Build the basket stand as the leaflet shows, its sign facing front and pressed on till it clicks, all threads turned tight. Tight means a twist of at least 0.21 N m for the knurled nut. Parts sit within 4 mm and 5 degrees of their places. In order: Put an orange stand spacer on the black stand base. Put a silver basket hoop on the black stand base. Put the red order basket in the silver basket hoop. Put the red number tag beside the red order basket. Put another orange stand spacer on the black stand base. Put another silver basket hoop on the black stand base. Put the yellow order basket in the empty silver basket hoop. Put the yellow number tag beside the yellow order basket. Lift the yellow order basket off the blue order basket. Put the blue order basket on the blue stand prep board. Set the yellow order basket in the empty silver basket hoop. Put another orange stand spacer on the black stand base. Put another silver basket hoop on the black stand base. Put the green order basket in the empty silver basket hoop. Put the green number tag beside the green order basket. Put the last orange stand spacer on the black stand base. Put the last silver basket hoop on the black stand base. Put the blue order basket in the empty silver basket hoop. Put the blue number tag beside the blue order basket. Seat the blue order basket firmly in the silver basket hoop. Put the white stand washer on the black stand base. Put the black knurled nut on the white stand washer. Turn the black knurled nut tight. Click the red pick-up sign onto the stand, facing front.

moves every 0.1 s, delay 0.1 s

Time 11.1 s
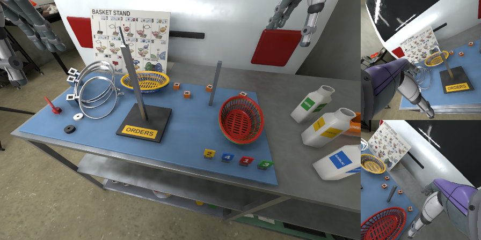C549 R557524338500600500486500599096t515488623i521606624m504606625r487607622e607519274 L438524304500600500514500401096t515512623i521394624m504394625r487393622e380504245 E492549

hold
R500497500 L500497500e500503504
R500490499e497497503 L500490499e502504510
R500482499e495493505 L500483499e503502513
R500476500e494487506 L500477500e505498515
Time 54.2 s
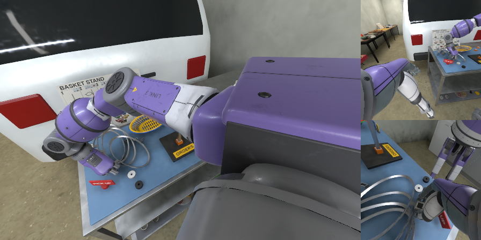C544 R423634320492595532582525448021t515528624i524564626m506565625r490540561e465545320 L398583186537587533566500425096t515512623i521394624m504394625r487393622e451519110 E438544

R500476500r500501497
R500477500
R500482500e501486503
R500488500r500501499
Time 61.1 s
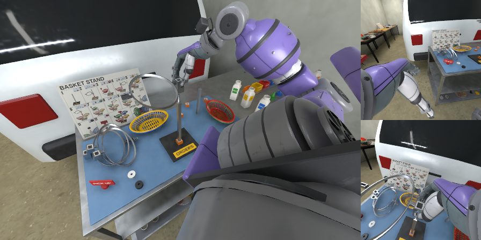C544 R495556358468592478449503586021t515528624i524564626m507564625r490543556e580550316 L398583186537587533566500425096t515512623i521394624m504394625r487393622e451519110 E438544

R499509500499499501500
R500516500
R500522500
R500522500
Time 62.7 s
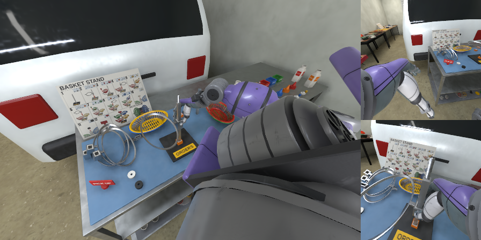C544 R494607357468592476448504585021t515528625i524564626m507564625r490543556e584560304 L398583186537587533566500425096t515512623i521394624m504394625r487393622e451519110 E438544

R500544500e497503503
R501537500e495509501
R501530500
R500519500
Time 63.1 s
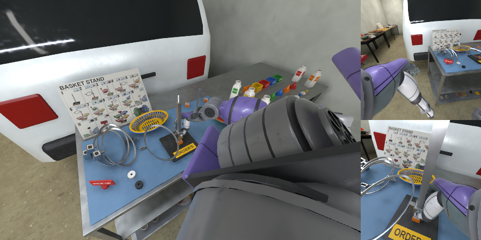C544 R494623357468592476448504585021t515528625i524564626m507564625r490543556e582562305 L398583186537587533566500425096t515512623i521394624m504394625r487393622e451519109 E438544

R500510500
R500504500
hold
hold
R500501500t501512497i499493498m499495498
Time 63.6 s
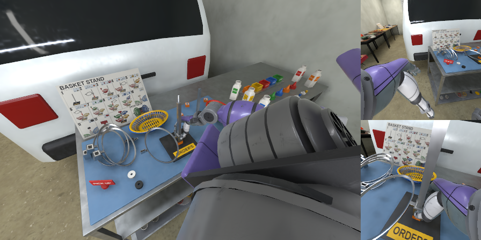C544 R494629357467592477448503585022t515527625i524564626m506564625r490543556e581563306 L398583186537587533566500425096t515512623i521394624m504394625r487393622e451519110 E438544

Rt499500500i500499500m500499500
Rt500499500i500501500m500501500
Rt500499500i500502500m500502500
Rt500499500i500502500m500503500
R500500500t500498500i500503500m500503500
Rt500492499i500509499m500508500r500499504
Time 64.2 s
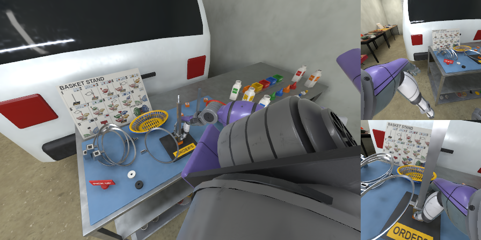C544 R494629357468592476448503585027t515525625i524566626m506567625r490543556e581563306 L398583186537587533566500425096t515512623i521394624m504394625r487393622e451519110 E438544

Rt500494499r500499505
Rt500496500i499506500r500499506
Rr500499505
Rr500499505
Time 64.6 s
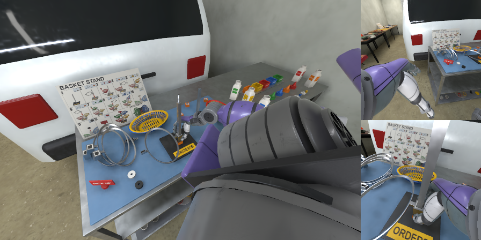C544 R494629357467592477448503585041t515519624i524575625m506574625r490541561e581563306 L398583186537587533566500425096t515512623i521394624m504394625r487393622e451519110 E438544

Ri500499500
hold
hold
R503494502
R507486505
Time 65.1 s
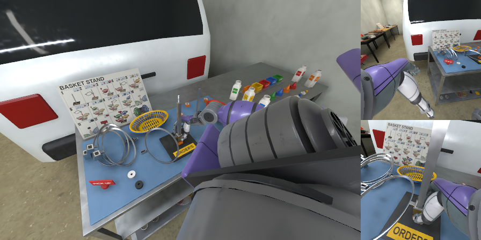C544 R494629357467592477448503585040t515519625i524574626m506574625r490541565e581563306 L398583186537587533566500425096t515512623i521394624m504394625r487393622e451519110 E438544

R512480506500499499500r500500501
R516477506500496499500e508485498
R519481504500492498500
R523486502500489497500
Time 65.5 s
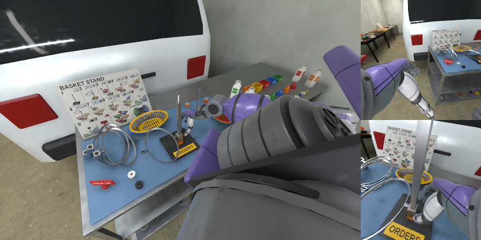C544 R499621360469592476446504584040t515519625i524574626m506574625r490541566e584558305 L398583186537587533566500425096t515512623i521394624m504394625r487393622e451519110 E438544

R527490500500485496500
R529493498500482495500e505493496
R528494497500481495500e502499497
R529494497499481495500
